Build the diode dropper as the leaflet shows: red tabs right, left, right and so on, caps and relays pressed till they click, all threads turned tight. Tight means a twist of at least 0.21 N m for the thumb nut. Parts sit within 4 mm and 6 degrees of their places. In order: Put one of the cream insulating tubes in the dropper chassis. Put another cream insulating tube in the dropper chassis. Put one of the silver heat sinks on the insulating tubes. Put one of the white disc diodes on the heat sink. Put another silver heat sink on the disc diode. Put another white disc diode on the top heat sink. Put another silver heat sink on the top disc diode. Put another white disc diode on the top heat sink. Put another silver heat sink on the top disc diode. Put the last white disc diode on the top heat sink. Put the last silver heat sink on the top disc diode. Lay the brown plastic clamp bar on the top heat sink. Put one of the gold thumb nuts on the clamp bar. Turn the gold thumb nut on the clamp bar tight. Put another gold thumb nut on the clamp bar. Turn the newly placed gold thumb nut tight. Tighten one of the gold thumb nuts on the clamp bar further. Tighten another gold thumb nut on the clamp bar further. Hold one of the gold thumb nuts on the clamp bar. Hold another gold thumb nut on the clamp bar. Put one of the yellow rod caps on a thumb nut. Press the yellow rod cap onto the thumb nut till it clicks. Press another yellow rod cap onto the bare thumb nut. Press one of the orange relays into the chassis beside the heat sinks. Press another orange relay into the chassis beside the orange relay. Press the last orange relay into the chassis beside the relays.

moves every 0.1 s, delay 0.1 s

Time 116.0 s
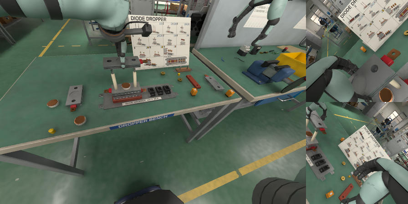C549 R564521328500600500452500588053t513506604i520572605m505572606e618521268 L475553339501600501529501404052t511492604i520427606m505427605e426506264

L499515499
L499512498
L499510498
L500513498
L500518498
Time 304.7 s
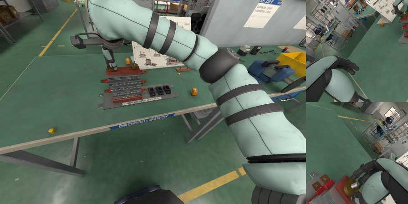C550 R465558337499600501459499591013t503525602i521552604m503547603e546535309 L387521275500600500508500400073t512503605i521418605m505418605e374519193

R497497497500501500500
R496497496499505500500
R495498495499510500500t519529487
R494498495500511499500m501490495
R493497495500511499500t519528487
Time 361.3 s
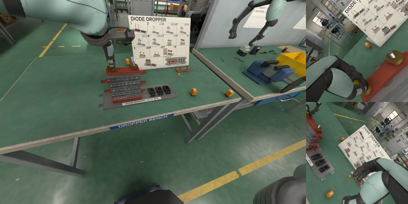C549 R564521328500600500452500588043t512512605i520567605m506567605e618524271 L465554336500600503529503404001t515468604i520459604m505450605e421498257

L499495499
L499495498
hold
Lt498485494i498503498m500512494
hold
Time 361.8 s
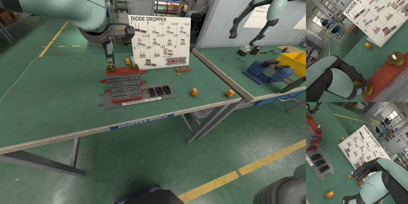C549 R564521327500600500452500588043t512512605i520567605m506567605e618524271 L465552336500600503529503404001t514468604i520460605m505449605e422497256

Lt498489496i499502499m500510496
Lt500496499i501500501m500504499
Lt500501500i501498501m499500500
Lt500501500i501498500m500499499
Lt500502500i501496500m500499499
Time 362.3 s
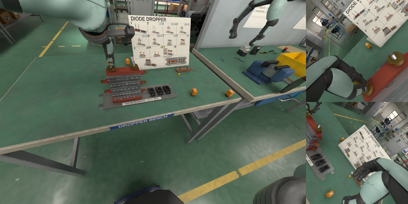C549 R564521327500600500452500588043t512512605i520567605m506567605e618524271 L465552336500600503529503404003t514469604i520460605m504448606e422497256

Lt500502500m500498499
Lt500506500i501491501m500495500
Lt499510501i500484501m500492500
Lt499508500i499484500m501494500
Lt499504500i499491500m501499499
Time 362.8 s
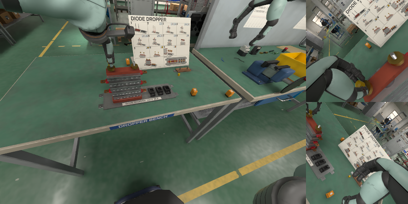C549 R564521327500600500452500588043t512512605i520567605m506567605e618524271 L465552336500600503529503404020t514476604i521448605m504441606e422497256

Lm501502500
hold
hold
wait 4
L499494499
L499490499e503498499
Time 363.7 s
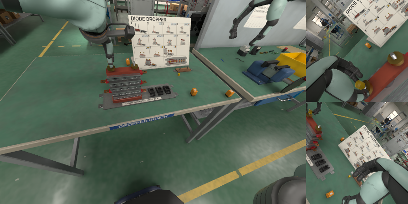C549 R564521327500600500452500588043t512512605i520567605m506567605e618524271 L465552336500600503529503404024t513479604i520442605m506442606e422497256

L499487498499500500500e503497498
L498486498498500500500e503499500
L498488499
L499492499499500500500
L499494499
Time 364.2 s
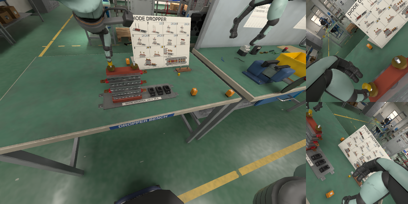C549 R564521327500600500453500588043t512512605i520567605m506567605e618524271 L465547336500600501529501404024t513479604i520442605m506442606e423496255

hold
hold
hold
Lt500496501i500504501m500506500
hold
Lt500496500i500505500m500506500
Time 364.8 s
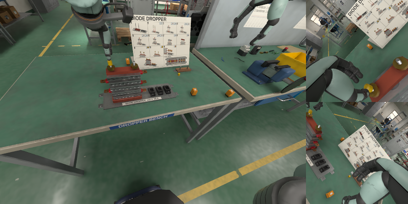C549 R564521327500600500452500588043t512512605i520567605m506567605e618524271 L465545336500600500529500404021t513477605i520443606m506445606e423495255

Lt500494500i500507500m500506500
Lt500494500i500507500m500506500
Li500506500m500506500
Lt500495499i500507499m500506499
Lt499494499i500507499m500505499
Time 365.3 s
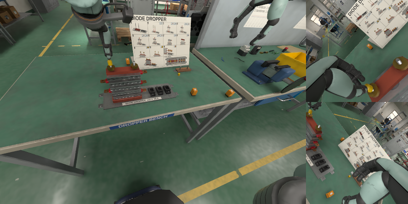C549 R564521327500600500452500588043t512512605i520567605m506567605e618524271 L465545336500600500529500404005t513470605i520452606m506454606e423495255

hold
Lt500496500i500503500m500502500
Lt500498500i499500500m499500500
Lt501496499i499503499m500503499
Lt501491497i499505498m499505498
L499500498t501493497m500505498
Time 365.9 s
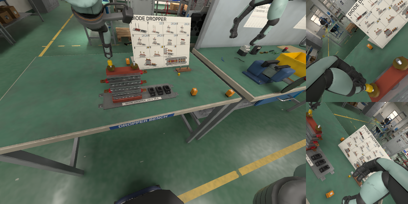C549 R564521327500600500452500588043t512512605i520567605m506567605e618524271 L465545336500600500529500404000t513466605i520458605m505457605e423495255

L499503498t500497499i500502499m500502499
L499504498
L500503499
L499502499
L499502498
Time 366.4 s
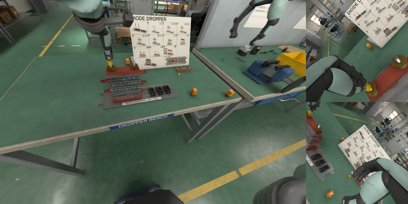C549 R564521327500600500452500588043t512512605i520567605m506567605e618524271 L465547336500600500529500404000t513465604i520459605m506459605e423496255

L499502498
hold
L500502499t501495498i499503499
L500503499t501491497i498504499m499504499
L499504499t501490496i498505498
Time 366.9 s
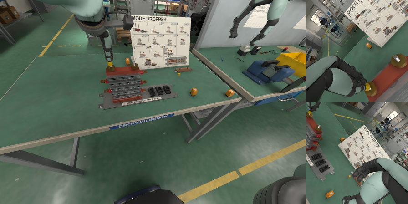C549 R564521327500600500452500588043t512512605i520567605m506567605e618524271 L465549336500600500529500404000t513465604i520459605m505460604e423496256

L499504499
L499505499m500502499
L499506499
Lt501493498i499503499m501500500
Lt500495499m500500501
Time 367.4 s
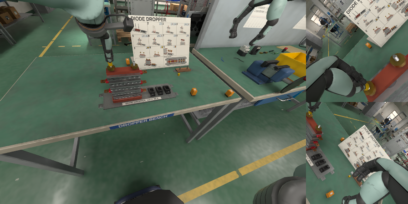C549 R564521328500600500452500588043t512512605i520567605m506567605e618524272 L465549336500600501529501404000t513464604i520459605m505462603e422497256

L499504500i499503499
L499500500
L499497499
L499493499t500493498
L499492499t501492497i499504498m500501499
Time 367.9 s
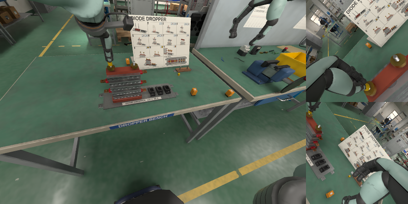C549 R564521328500600500453501588043t512512605i520567605m506567605e618524271 L465549336500600500529500404000t513465604i520459605m505461604e423496255

L500493498t501491496i499505498m500503498
L500496497t501490496i498505498
hold
Li498505498
L499498499
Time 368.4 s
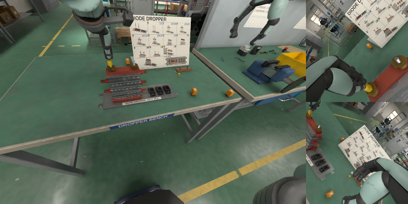C549 R564521327500600500452500588043t512512605i520567605m506567605e618524271 L465547335500600500529500404000t513463604i520458605m505460604e423496255

L499496499
Lt500498499i499502499m500501500
L500501498m500501500
L500504498m500501500
L499505499t500497499i500502500m499500500
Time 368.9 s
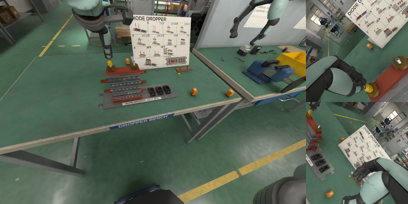C549 R564521327500600500452500588043t512512605i520567605m506567605e618524271 L465547335500600500529500404000t513465604i520458605m505460605e423496255

L499504499t500497499
L499503498
L499503498
L499505499t500495499i499503499m501501500
L499506499t501491497i498505498m501502499
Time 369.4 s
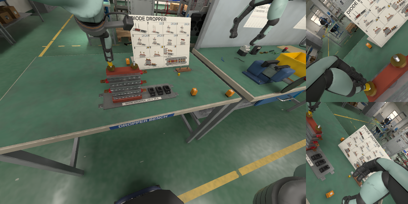C549 R564521327500600500452500588043t512512605i520567605m506567605e618524271 L465549336500600500529501404000t513465604i520458605m504461604e422496256

L499508499t501490496m500502499
L499509499t500494498i499504498m500501500
L499510500
L499511501i499504499m500500501
hold
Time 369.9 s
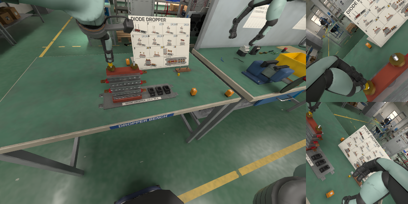C549 R564521328500600500452500588043t512512605i520567605m506567605e617524272 L465550336500600501529501404000t513464604i521459605m505462603e422497257

L498508501
L498502501
L498496501
L498490500
L499488498i498503499
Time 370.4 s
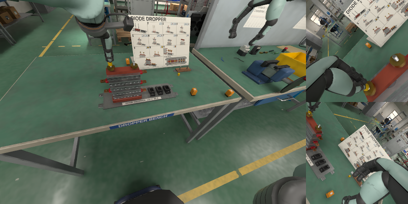C549 R564521328500600500453501588043t512512605i520567605m506567605e618524272 L465549336500600500529500404000t513464604i521459605m505462603e422497256

L500490496t500493497m500501499
Lt500492497i498504498m500502499
Lt500491497i498505498
L499500500m500503499
Lt500494498i499503499m500500499
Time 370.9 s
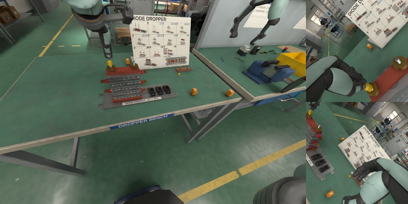C549 R564520327500600500452500588043t512512605i520567605m506567605e618524271 L465546335500600500529500404000t513463604i520458605m505461604e423496255

Lt500504500i501493501m500491501
Lt499516501i501487501m501485501
Lt499520501i501482500m501482502
Li500483500m500484501
Li499491499
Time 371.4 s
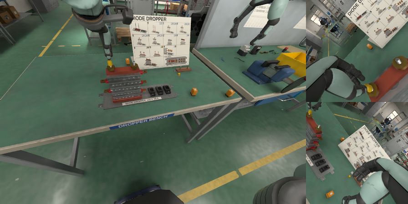C549 R564521327500600500452500588043t512512605i520567605m506567605e618524271 L465546336500600500529500404014t513474605i521447606m506448605e423496255

hold
hold
hold
hold
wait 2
L496496496
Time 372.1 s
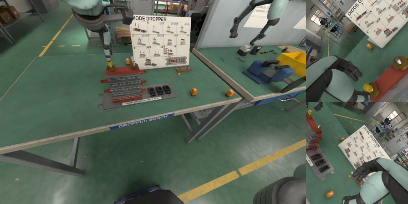C549 R564521327500600500452500588043t512512605i520567605m506567605e618524271 L465546336500600500529500404033t512483605i520438605m505438606e423496255

L491492492500501500500
L484489486
L475488479500502499500e477494482
L467488473500503500500
L462486469500503500500
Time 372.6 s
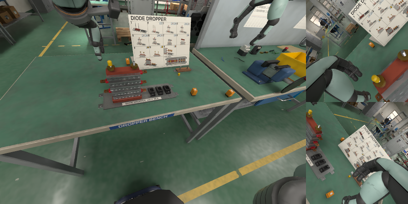C549 R564521327500600500452500588043t512512605i520567605m506567605e618524271 L458543330500600500527500404033t512483605i520438605m505438606e415494249

L459486467499503500500
L458486466499503500500
L457486466499503500500
L458486466499503500500e466516467
L458485466499503501500e469519467
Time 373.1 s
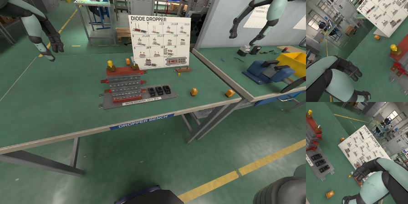C549 R564521328500600500452500588043t512512605i520567605m506567605e618524271 L436536313500600501521501402033t512483605i520438605m505438606e395496230

L457485466499503501500
L457486466499503500500
L457486466499503500500
L458486466499503500500
L458486466499503500500e487522473
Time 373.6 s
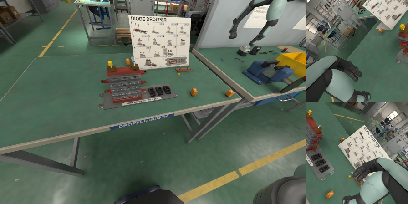C549 R564521328500600500452500588043t512512605i520567605m506567605e618524271 L413529295500600501515501401033t512483605i520438605m505438606e380507209

L459486467499503501500e489522476
L460486468499503501500
L465487472499503501500
L473490478
L482493485499501500500
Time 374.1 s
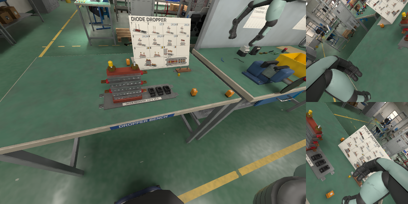C549 R564521328500600500452500588043t512512605i520567605m506567605e618524271 L392522279500600501509501400033t512483605i520438605m505438606e375518195

hold
hold
hold
hold
hold
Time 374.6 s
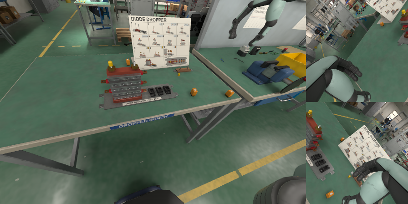C549 R564521328500600500452500588043t512512605i520567605m506567605e618524271 L387521275500600500508500400033t512483605i520438605m505438606e375519193

hold
L501499499
hold
L501498499
hold
B501500499
B507498490
B519494475
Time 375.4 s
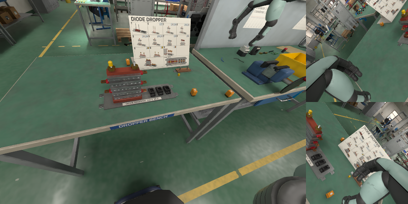C549 R564521328500600500452500588043t512512605i520567605m506567605e618524271 L387521275500600500508500400033t512483605i520438605m505438606e375519193

B532490458
B541486446
B546484439
B547484437
B543485442
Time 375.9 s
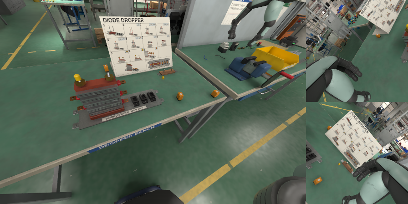C549 R564521329501600499453501588043t512512605i520567605m506567605e619524271 L387521276500600499508499400033t512483605i520438605m505438606e375519193

B535488453
B524492468
R500497495501500500500 B511497485
hold
hold
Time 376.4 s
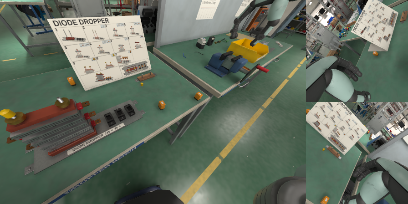C550 R564521327500600500452500588043t512512605i520567605m506567605e618523268 L387520274500600499508499400033t512483605i520438605m505438606e374519191

R498498498
hold
hold
R501499500
hold
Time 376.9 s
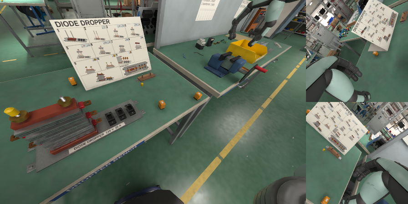C549 R564521328500600500452500588043t512512605i520567605m506567605e618524271 L387521275500600500508500400033t512483605i520438605m505438606e375519193

hold
hold
R493504504500497500500t500502500i500498500m500498500
R486510508500495500500t500505500i500495500m500495500
R480516511500493500500
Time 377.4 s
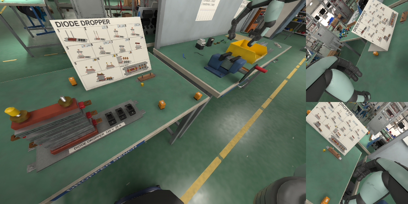C549 R563522329500600500451500587043t512512605i520567605m506567605e618525272 L387521275500600500508500400033t512483605i520438605m505438606e375519193

R474521512500490500500t500501500i500499500m499500500
R469526514500488500500t501509499i500496500m500497500
R465529516500487501500t500501500i500498500m500498500
R463530517500487501500t501506499i500497500m500496500
R463531517501487500500t500498500i500501500m500499500
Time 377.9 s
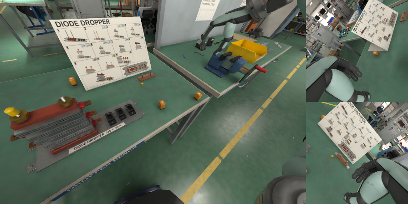C549 R547535337500600500435501576030t513519604i520561605m506562605e612532284 L387521275500600500508500400033t512483605i520438605m505438606e375519193

R462531517501486500500t500498500i500501500
R462531518500486501500i500501500m500501500
R462531518500487501500
R463531517501487500500
R463531517501486500500
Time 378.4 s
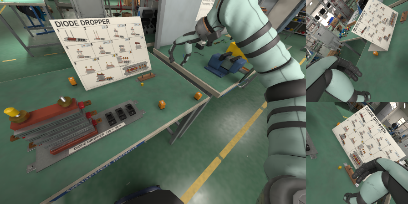C549 R526553347500600499418501557031t513518604i520562605m505561605e598545299 L387521275500600500508500400033t512483605i520438605m505438606e375519193

R463531518501486501500
R463531518501487501500
R463531517501487500500
R465531516501487500500
R468530515501488500500
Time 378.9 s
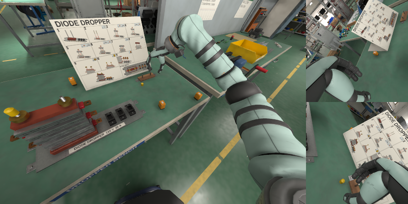C549 R503573358500600499405501531032t513517604i520562605m505561605e573559309 L387521275500600500508500400033t512483605i520438605m505438606e375519193

R474527513501491500500
R481524509501494501500
R491520504501496501500
R498516501
R501508500
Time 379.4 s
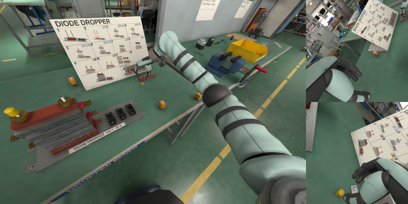C549 R493586363500600499402500518032t513517604i520562605m505561605e562563310 L387521275500600500508500400033t512483605i520438605m505438606e375519193

R501501500
hold
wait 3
R502498499
hold
R502498499
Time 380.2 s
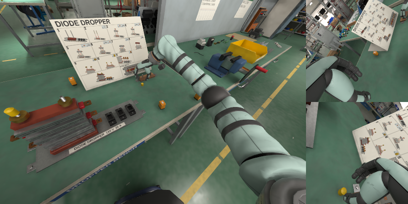C549 R492588364500600500402500518032t513517604i520562605m505561605e562565310 L387521275500600500508500400033t512483605i520438605m505438606e375519193

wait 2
R501503499
R501508500
R500509500
R500509500
R501509500
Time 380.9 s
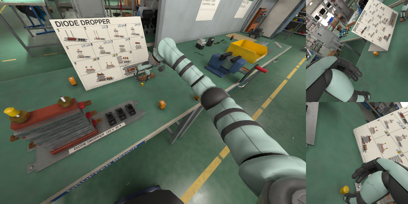C549 R492591364500600500402500518032t513517604i520562605m505561605e562566309 L387521275500600500508500400033t512483605i520438605m505438606e375519193

R501509499
R501508499
R501507499
R501505499
R501502499
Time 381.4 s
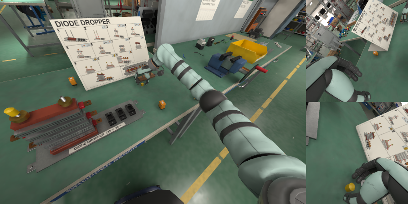C549 R492597364500600500402500518032t513517604i520562605m505561605e562569309 L387521275500600500508500400033t512483605i520438605m505438606e375519193

R501500499
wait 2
Rt500502500i500498500m500498500
Rt500505500i500496500m500495500
Ri500496500
Rt500504500i500496500m500495500
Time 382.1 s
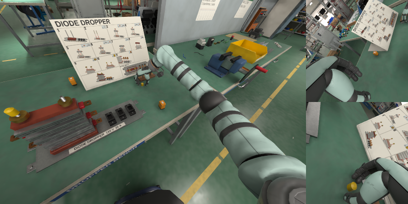C549 R492598364500600500402500518028t513519604i520560605m505560605e562570308 L387521275500600500508500400033t512483605i520438605m505438606e375519193

Rt500503500i500496500m500495500
Rt500503500i500496500m500495500
Rt500503500i500496500m500495500
Rt500503500i500495500m500495500
Rt500504500i500495500m500495500
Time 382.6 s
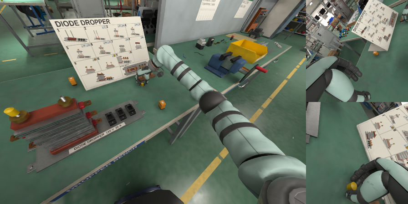C549 R492598364500600500402500518016t513524604i520554605m505552605e562570308 L387521275500600500508500400033t512483605i520438605m505438606e375519193

Rt500504500i500495500m500495500
Rt500504500i500495500m500495500
Rt500501500i500499500m500499500
Rt500505498i500498499m500498498
Rt501510496i499497498m500497497
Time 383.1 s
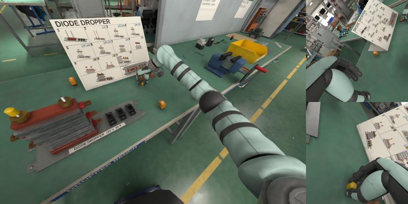C549 R492598364500600500402500518009t513526605i520549606m506547606e562570308 L387521275500600500508500400033t512483605i520438605m505438606e375519193

Rt501510497
Ri499495498m499496498
hold
Rt500508498
hold
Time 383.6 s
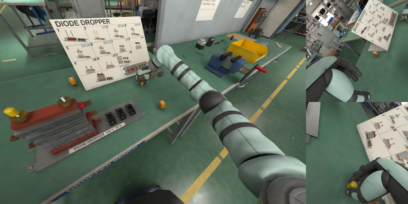C549 R492598364500600500402500518007t513528604i520549605m505547605e562570308 L387521275500600500508500400033t512483605i520438605m505438606e375519193

Rt501508498m500496499
hold
Rt500508498
hold
hold
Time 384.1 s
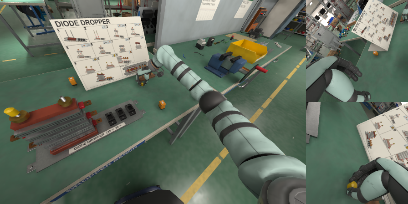C549 R492598364500600500402500518007t513528604i520549605m505547605e562570308 L387521275500600500508500400033t512483605i520438605m505438606e375519193

Rt499509497
hold
hold
hold
hold
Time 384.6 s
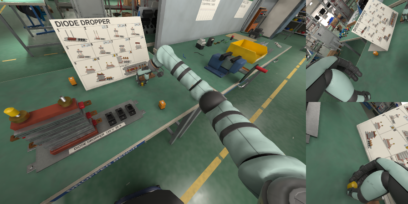C549 R492598364500600500402500518007t512529604i520549605m505547605e562570308 L387521275500600500508500400033t512483605i520438605m505438606e375519193

R501492499
R500484498
R498477494501501500500
R494472487500502500500
R488469478500504500500
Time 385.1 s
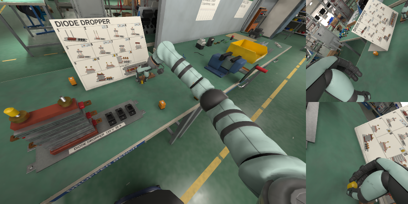C549 R492592363500600500402500518007t512529604i520549605m505547605e562567309 L387521275500600500508500400033t512483605i520438605m505438606e375519193

R482469469500506500500
R479471464500507500500
R477472462499508500500
R476474460499508500500
R476474460500508501500
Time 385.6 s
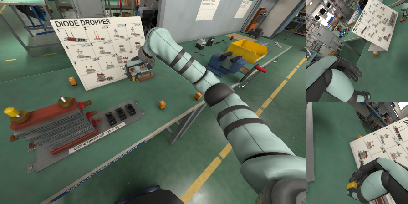C549 R481577347501600501405500530007t512529604i520549605m505547605e564561310 L387521275500600500508500400033t512483605i520438605m505438606e375519193

R476473461499508501500
R476473461499508500500e480481502
R476473460500508500500
R477474460500508501500
R477473461499507501500
